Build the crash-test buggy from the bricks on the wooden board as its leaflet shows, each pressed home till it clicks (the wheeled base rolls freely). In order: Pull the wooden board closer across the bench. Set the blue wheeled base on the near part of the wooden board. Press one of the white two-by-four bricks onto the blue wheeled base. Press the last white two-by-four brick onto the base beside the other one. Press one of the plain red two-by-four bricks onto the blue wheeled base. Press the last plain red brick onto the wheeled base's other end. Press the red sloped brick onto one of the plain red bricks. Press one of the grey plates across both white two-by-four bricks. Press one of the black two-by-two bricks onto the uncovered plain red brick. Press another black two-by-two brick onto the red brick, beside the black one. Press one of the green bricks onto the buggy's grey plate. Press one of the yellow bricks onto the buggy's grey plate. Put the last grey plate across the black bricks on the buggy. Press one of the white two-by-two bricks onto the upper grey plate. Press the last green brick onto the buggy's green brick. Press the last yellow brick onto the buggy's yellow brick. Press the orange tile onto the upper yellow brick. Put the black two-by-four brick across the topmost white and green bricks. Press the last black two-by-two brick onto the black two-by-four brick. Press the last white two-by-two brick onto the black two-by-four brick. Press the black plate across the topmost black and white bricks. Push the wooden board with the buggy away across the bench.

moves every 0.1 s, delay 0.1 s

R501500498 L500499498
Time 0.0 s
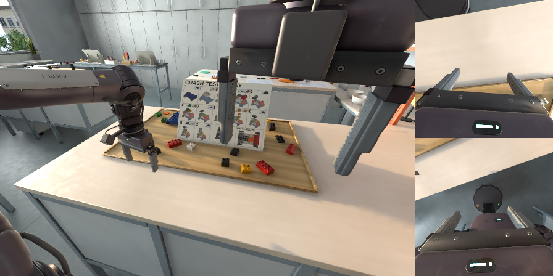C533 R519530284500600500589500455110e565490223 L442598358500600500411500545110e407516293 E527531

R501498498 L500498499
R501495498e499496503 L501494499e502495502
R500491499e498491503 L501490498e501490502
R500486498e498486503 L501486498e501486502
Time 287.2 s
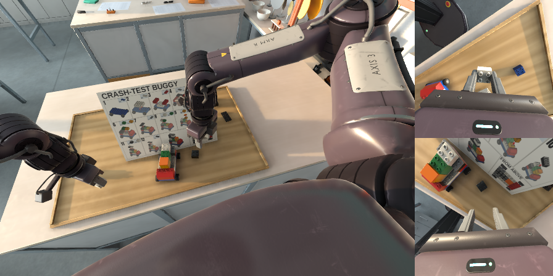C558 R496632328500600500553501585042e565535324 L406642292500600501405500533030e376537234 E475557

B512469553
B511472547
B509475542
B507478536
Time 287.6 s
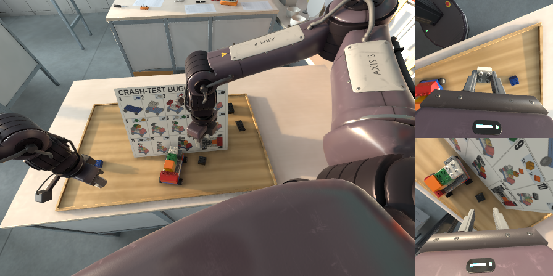C558 R496632327500600500553501585042e565535325 L406642292500600501405500533030e376537234 E475557

B506482529
B505487521
B503492514
B501496508
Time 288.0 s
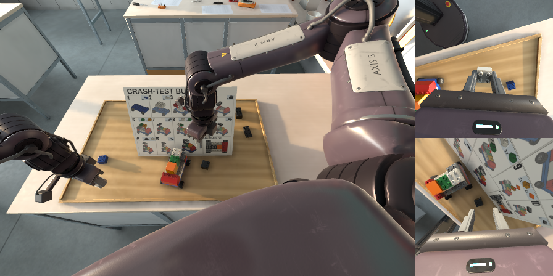C558 R496632327500600500553501585042e564535326 L406642292500600501405500533030e376537233 E475557

hold
hold
hold
hold
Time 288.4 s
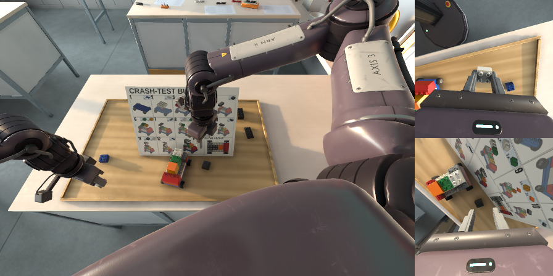C558 R496632327500600500553500585042e565535327 L406642292500600501405500533030e377537233 E475557

hold
R508494491500499500538
R515488482500497500500
R525482475500495500500e524488491
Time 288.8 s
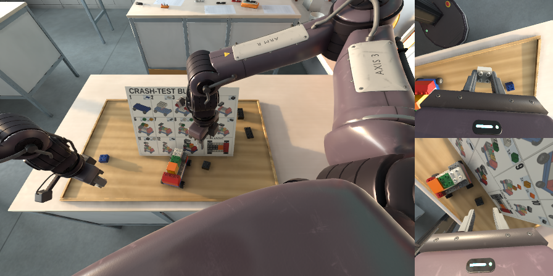C558 R498630325500600500552500585042e566535326 L406642292500600501405500533030e378537233 E475557

R533479473500494500500e531483486
R541480479500492500500e540490481
R546482490500491500500e548499476
R547488506500491500500e548508473
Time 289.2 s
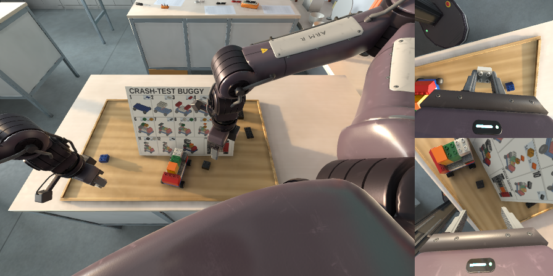C558 R513622316500600500542500591080e581530321 L406642292500600501405500533030e377537233 E475557

R546495520500491500500e544515472
R541500530499492499500
R536504537500494499500
R531507541500494499500
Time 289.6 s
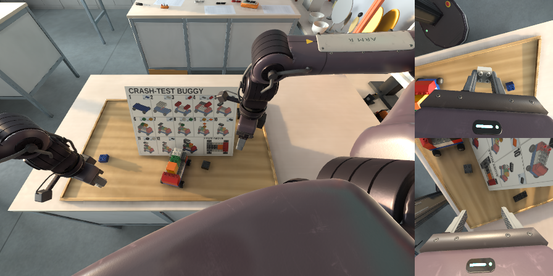C558 R531620326499600499531501595080e599535308 L406641293500600501405500533030e377537233 E475557

R528508542500495499500
R526510544501495499500
R524511545501495500500
R522513545501495500500
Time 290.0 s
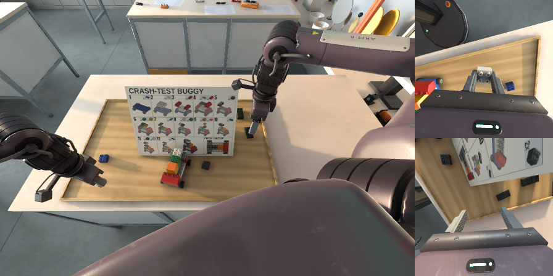C558 R543624345499600499523501597080e603540305 L406642292500600501405500533030e377537233 E475557

R519515546501495499500
R515518546501495499500
R510521545501494500500
R505525544501494500500
